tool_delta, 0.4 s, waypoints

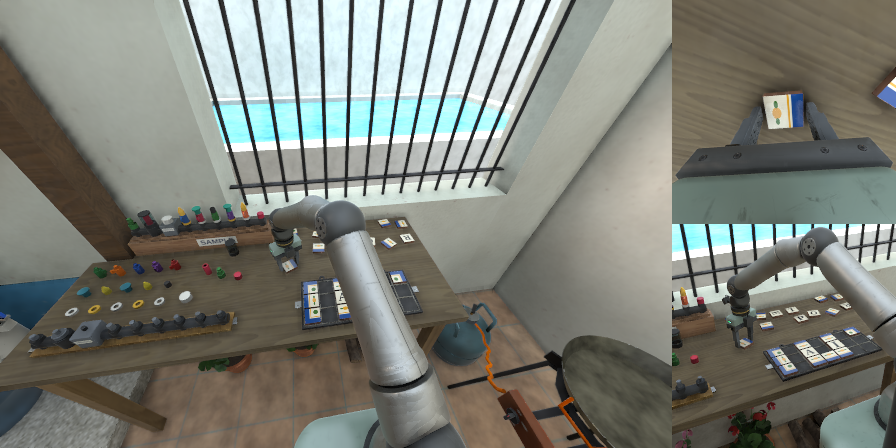R -187 684 597, 0 100 -1, 82 1 57, 58. Camera 703, 0 63 78, 100 0 0

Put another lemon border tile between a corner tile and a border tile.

R497502494500500498480
